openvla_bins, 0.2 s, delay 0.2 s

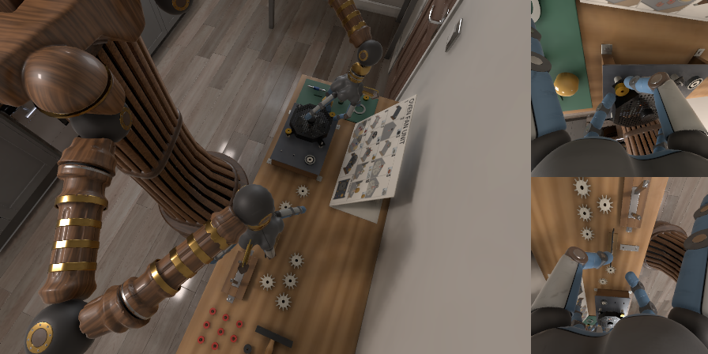R -19 170 801, 2 41 91, -49 -79 36, 40, tips 0 -30 179, 144 0 159, 0 30 179, -146 0 157. L 284 -271 1164, -25 53 81, 48 79 -37, 30, tips 0 26 179, 146 0 158, 0 -24 179, -146 0 157. Base. Camera 1938, -2 -41 -91

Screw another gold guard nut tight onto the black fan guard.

130 128 128 128 128 128 53 128 128 128 128 128 128 128 128 128 128 128 128 131 128 129 126 119 115 38 128 128 128 128 128 128 128 128 128 128 128 128 128 128 128
